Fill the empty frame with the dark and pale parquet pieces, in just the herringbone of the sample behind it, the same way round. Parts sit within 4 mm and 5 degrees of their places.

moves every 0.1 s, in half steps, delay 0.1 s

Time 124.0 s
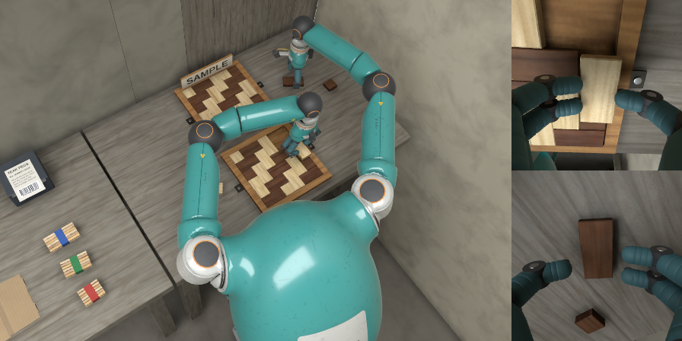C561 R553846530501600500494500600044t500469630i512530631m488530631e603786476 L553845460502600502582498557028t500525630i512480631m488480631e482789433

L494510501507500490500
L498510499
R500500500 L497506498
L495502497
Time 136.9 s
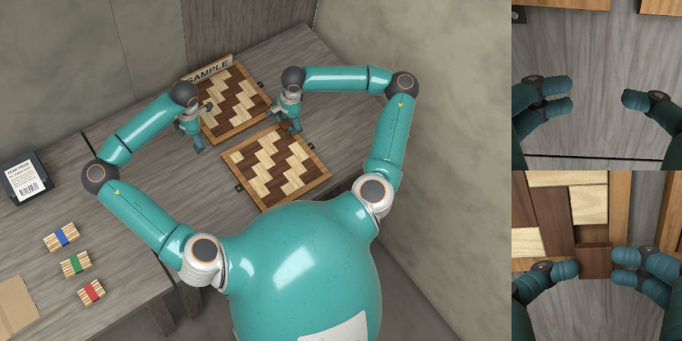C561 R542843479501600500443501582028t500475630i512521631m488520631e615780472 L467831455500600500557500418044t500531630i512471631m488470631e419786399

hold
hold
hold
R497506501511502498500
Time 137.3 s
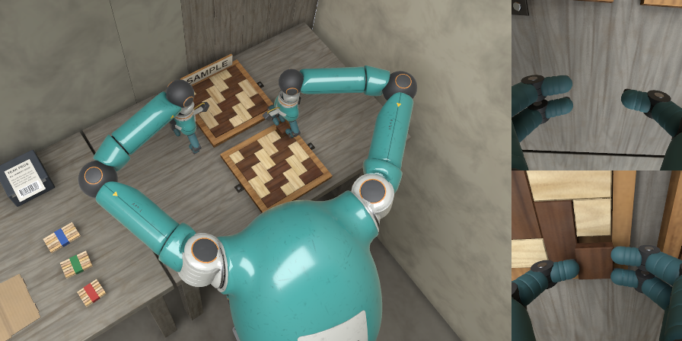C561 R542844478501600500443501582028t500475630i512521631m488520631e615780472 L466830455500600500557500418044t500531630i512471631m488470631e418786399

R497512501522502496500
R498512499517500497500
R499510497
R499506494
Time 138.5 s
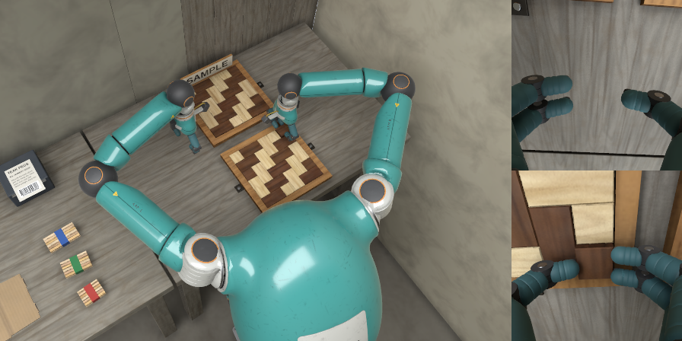C561 R541848477501600500444500583028t500475630i512521631m488521631e615782472 L466830455500600500557500418044t500531630i512471631m488470631e418786399

R500504500t500499500i500501500m500501500
R500502500t500498500i500502500m500502500
Rt500496500i500504500m500504500
Ri500505500m500506500
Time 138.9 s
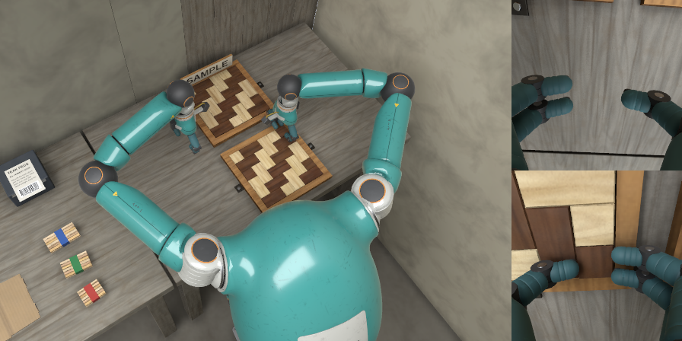C561 R541849477501600500444500583030t500474630i512522631m488522631e614783473 L466830455500600500557500418044t500531630i512471631m488470631e418786399

Rt500498500
hold
R502498501500502500500t500499500i500503500m500503500
R503486502500504500500t500493503i500511506m500510506
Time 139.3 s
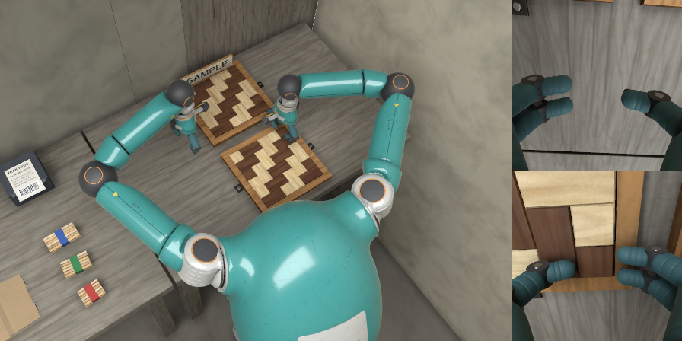C561 R541849477501600500444500583038t500471630i512526631m488527631e615783472 L466830455500600500557500418044t500531630i512471631m488470631e418786399

R506472506500508500500t500489510i500515514m500514514
R513466516500514500500t500485515i500512513
R524464528500518500500
R537470542500520500500t500494506i500504504m500504504
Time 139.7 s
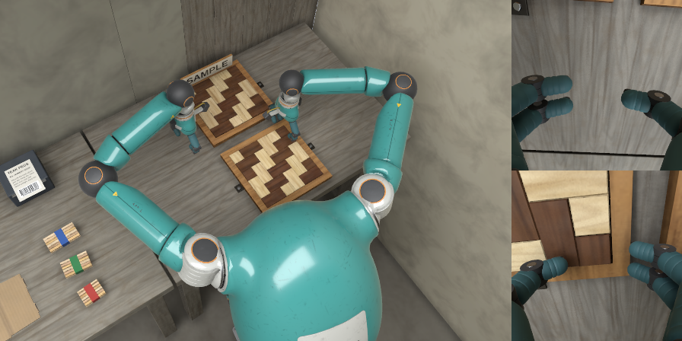C561 R543843480501600500451500587066t500458642i512541644m488541644e617780471 L466830455500600500557500418044t500531630i512471631m488470631e418786399

R546474550499520502500t500498502
R551474553498518499500
R550468555498518499500t500500499e527486484
R544466549500520500500e522484486
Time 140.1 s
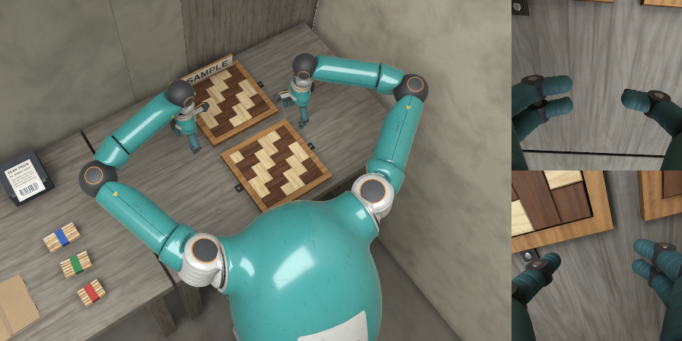C561 R553837491501600499464501593073t500454646i512544647m488544647e624778468 L466830455500600500557500418044t500531630i512471631m488470631e418786399

R538466540500520500500
R526474529500516500500
R516482520501512498500
R508492510
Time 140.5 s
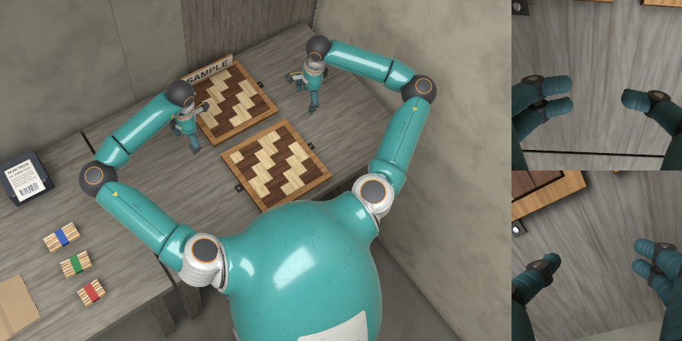C561 R560830499500600499476501597073t500455645i512545647m488544647e627776466 L466830455500600500557500418044t500531630i512471631m488470631e418786399

R503498502500502500500
hold
hold
hold
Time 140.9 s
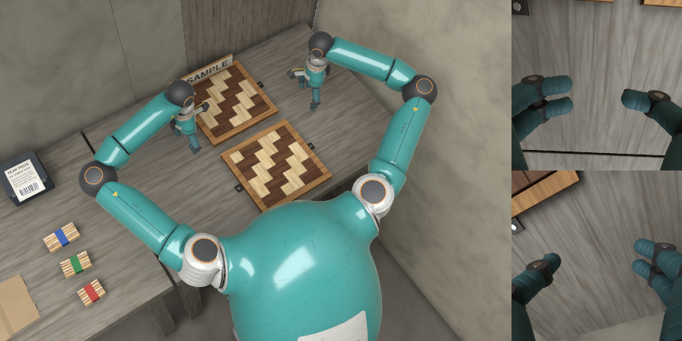C561 R561830499501600499478501598073t500454645i512545647m488544647e627776466 L466830455500600500557500418044t500531630i512471631m488470631e418786399

hold
hold
hold
hold
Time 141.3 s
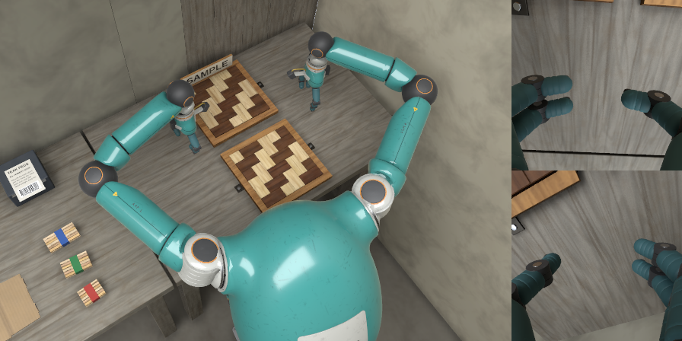C561 R561830499501600499478501598073t500454645i512545647m488544647e627776466 L466830455500600500557500418044t500531630i512471631m488470631e418786399

hold
hold
hold
hold
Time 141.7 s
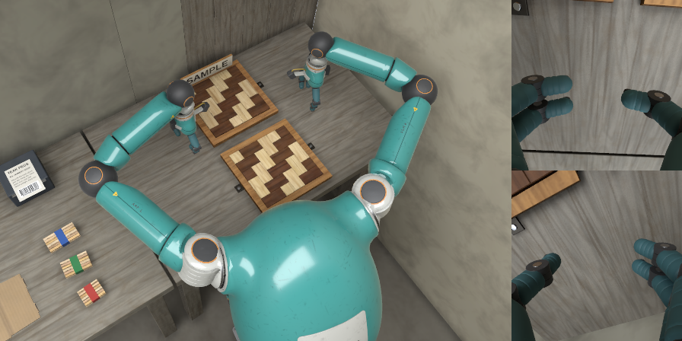C561 R561830499501600499478501598073t500454645i512545647m488544647e627776466 L466830455500600500557500418044t500531630i512471631m488470631e418786399

done
